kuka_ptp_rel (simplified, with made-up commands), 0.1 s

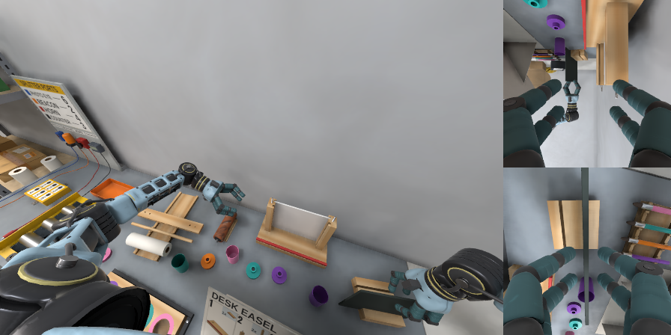R joints 85 76 -111 118 -104 68 33, 382 -318 198, 0 0 -100, -98 -21 0, 24, tips 19 -20 131, 19 20 131, -19 21 131, -19 -20 131. L joints 30 55 -41 74 -51 76 -9, 473 230 238, 1 -91 -42, 100 1 1, 58, tips 18 37 131, 19 -37 131, -19 -37 131, -19 37 131. Torso joints 825. Base. Head 22 41. Camera 131 31 772, 70 27 -66, 37 -93 0

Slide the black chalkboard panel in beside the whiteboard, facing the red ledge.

R: GRIP(22.2)
R: SET_thumb({thumb_x -0.5, thumb_y 2.0, thumb_z 0.0})
R: SET_index({index_x 0.0, index_y -2.6, index_z 0.0})
R: SET_middle({middle_x 0.0, middle_y -2.5, middle_z 0.0})
R: SET_ring({ring_x 0.0, ring_y 2.5, ring_z 0.0})
